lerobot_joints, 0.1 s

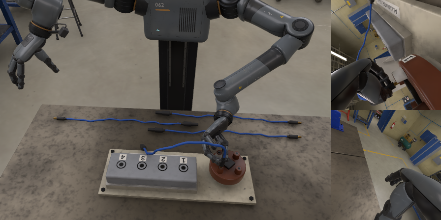R joints 73 99 -56 99 -107 85 -116, 553 -409 327, 0 -1 -100, 71 -71 0, 96, tips 17 -13 122, 29 106 123, 6 107 125, -18 107 121. L joints 63 69 -83 112 154 45 -148, 675 195 141, 91 38 -16, -39 92 -3, 9, tips 17 -33 123, 24 -58 125, 6 -58 124, -14 -43 56. Torso joints 644. Base. Camera 1186 77 856, -70 -8 -71, -11 99 0
{"right_j1.pos": 72.9, "right_j2.pos": 98.5, "right_j3.pos": -56.4, "right_j4.pos": 99.2, "right_j5.pos": -106.9, "right_j6.pos": 85.5, "right_j7.pos": -116.1, "right_grip.pos": 100, "right_thumb_x.pos": 16.9, "right_thumb_y.pos": -12.7, "right_thumb_z.pos": 121.9, "right_index_x.pos": 29.1, "right_index_y.pos": 106.0, "right_index_z.pos": 123.5, "right_middle_x.pos": 5.6, "right_middle_y.pos": 107.0, "right_middle_z.pos": 124.6, "right_ring_x.pos": -18.0, "right_ring_y.pos": 106.8, "right_ring_z.pos": 121.1, "left_j1.pos": 62.5, "left_j2.pos": 68.9, "left_j3.pos": -82.6, "left_j4.pos": 112.0, "left_j5.pos": 154.2, "left_j6.pos": 44.6, "left_j7.pos": -148.3, "left_grip.pos": 9, "left_thumb_x.pos": 16.5, "left_thumb_y.pos": -33.2, "left_thumb_z.pos": 123.1, "left_index_x.pos": 24.5, "left_index_y.pos": -58.0, "left_index_z.pos": 124.7, "left_middle_x.pos": 5.6, "left_middle_y.pos": -58.4, "left_middle_z.pos": 124.0, "left_ring_x.pos": -13.6, "left_ring_y.pos": -43.1, "left_ring_z.pos": 56.0, "t1.pos": 643.9, "forward.pos": 0.0, "left.pos": 0.0, "turn_left.pos": 0.0}

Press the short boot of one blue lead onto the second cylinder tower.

{"right_j1.pos": 73.0, "right_j2.pos": 98.5, "right_j3.pos": -56.4, "right_j4.pos": 99.2, "right_j5.pos": -106.9, "right_j6.pos": 85.5, "right_j7.pos": -116.1, "right_grip.pos": 100, "right_thumb_x.pos": 16.8, "right_thumb_y.pos": -12.7, "right_thumb_z.pos": 121.9, "right_index_x.pos": 29.1, "right_index_y.pos": 105.9, "right_index_z.pos": 123.5, "right_middle_x.pos": 5.6, "right_middle_y.pos": 107.0, "right_middle_z.pos": 124.6, "right_ring_x.pos": -18.0, "right_ring_y.pos": 106.8, "right_ring_z.pos": 121.1, "left_j1.pos": 62.3, "left_j2.pos": 68.7, "left_j3.pos": -82.7, "left_j4.pos": 111.7, "left_j5.pos": 154.3, "left_j6.pos": 44.4, "left_j7.pos": -148.3, "left_grip.pos": 0, "left_thumb_x.pos": 23.5, "left_thumb_y.pos": -69.9, "left_thumb_z.pos": 104.2, "left_index_x.pos": 22.5, "left_index_y.pos": -37.5, "left_index_z.pos": 114.9, "left_middle_x.pos": 5.6, "left_middle_y.pos": -41.4, "left_middle_z.pos": 114.5, "left_ring_x.pos": -13.4, "left_ring_y.pos": -43.2, "left_ring_z.pos": 56.0, "t1.pos": 643.9, "forward.pos": 0.0, "left.pos": 0.0, "turn_left.pos": 0.0}
